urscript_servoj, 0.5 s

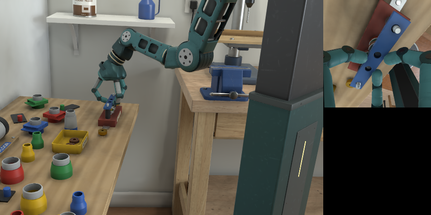R joints -3 13 86 24 -70 141, 503 66 61, -3 -1 -100, -76 -65 3, 29, tips 0 -26 136, 18 10 136, -19 11 136. Torso joints 774. Base. Camera -500 880 501, 65 -69 -33, -72 -70 6
servoj([-0.0604, 0.2349, 1.5038, 0.4171, -1.2166, 2.4537])
rq_move(204)
set_thumb([0.000, -0.026, 0.136])
set_index([0.018, 0.010, 0.136])
set_middle([-0.019, 0.011, 0.136])
set_torso([0.774])
set_base([0.000, 0.000, 0.0000])

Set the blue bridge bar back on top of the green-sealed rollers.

servoj([-0.0606, 0.2325, 1.4980, 0.4185, -1.2086, 2.4496])
rq_move(205)
set_thumb([0.000, -0.027, 0.136])
set_index([0.018, 0.011, 0.136])
